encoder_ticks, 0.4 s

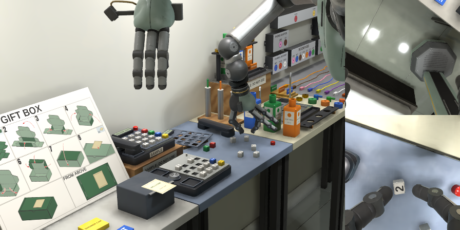R joints 76 70 -113 107 -69 -18 -47, 337 -453 45, -15 -18 -97, -98 12 13, 23, tips 0 -21 145, 23 102 129, 0 20 147, -23 101 131. L joints -18 138 21 102 -73 43 -145, 479 410 472, 0 0 -100, 0 -100 0, 126, tips 0 76 145, 23 -74 147, 0 -74 147, -23 -74 147. Torso joints 821. Base. Camera 262 1490 743, 16 -94 -31, -99 -16 -3
2907,2847,758,3263,1267,1840,1511,23,0,-21,145,23,102,129,0,20,147,-23,101,131,1841,3621,2284,3205,1213,2536,401,126,0,76,145,23,-74,147,0,-74,147,-23,-74,147,821,0,0,2048

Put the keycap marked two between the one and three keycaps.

2908,2845,759,3264,1265,1841,1515,24,0,-22,145,23,102,129,0,20,147,-23,104,128,1842,3621,2284,3205,1213,2536,401,126,0,76,145,23,-74,147,0,-74,147,-23,-74,147,821,0,0,2048
